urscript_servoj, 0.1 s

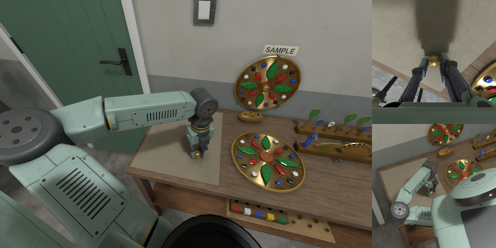R joints -90 109 84 132 73 82 -88, 553 126 825, 0 0 -100, 72 -69 0, 27. Torso joints 575. Base. Camera 231 34 1308, 65 29 -70, 41 -91 0
servoj([-1.5631, 1.8974, 1.4715, 2.3032, 1.2663, 1.4251, -1.5382])
rq_move(197)
set_torso([0.575])
set_base([0.000, 0.000, 0.0000])

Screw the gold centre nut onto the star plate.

servoj([-1.4763, 1.8884, 1.4448, 2.2873, 1.2537, 1.4558, -1.6968])
rq_move(222)
set_base([0.000, 0.000, -0.0001])
